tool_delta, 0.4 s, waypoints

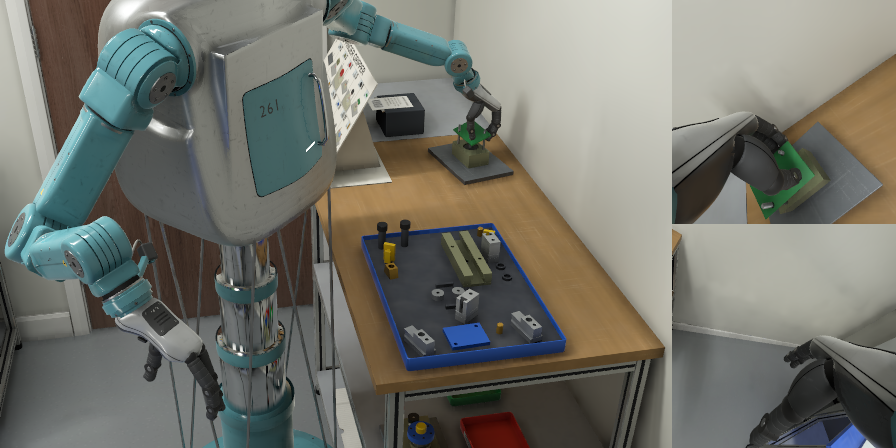R -213 795 884, 0 100 0, 84 0 -55, 96, tips 15 -12 123, 21 106 124, 4 106 125. L 349 944 1977, -15 99 -2, -92 -15 -37, 24, tips 17 -29 123, 24 -70 126, 6 -64 125. Base. Camera 1888, 0 52 85, 100 1 0

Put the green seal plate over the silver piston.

R500500500 L499501501501500501547t498526501i500480500m500475501 B500500500
